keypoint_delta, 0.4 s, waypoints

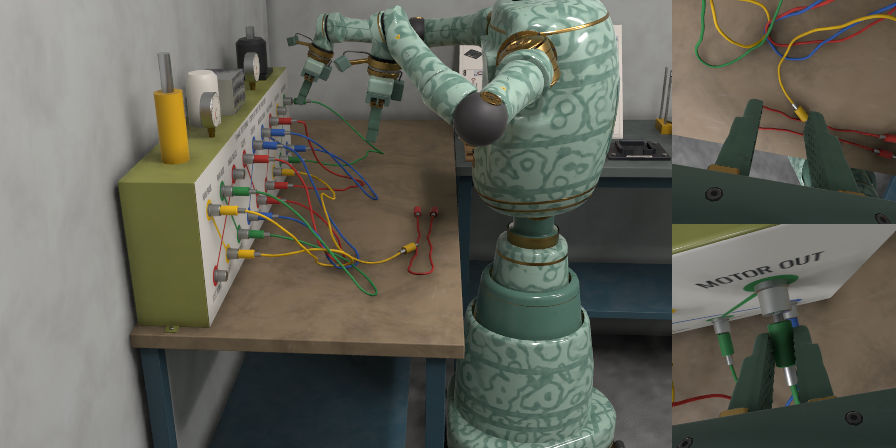R -113 550 2198, -42 91 4, 12 1 99, 17. L 58 473 1593, -18 98 2, 12 0 99, 34. Base. Camera 1586, -1 39 92, 100 3 0

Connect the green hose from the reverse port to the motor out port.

R484500501500498515496498484 L499501500499500499499499499 B500500500
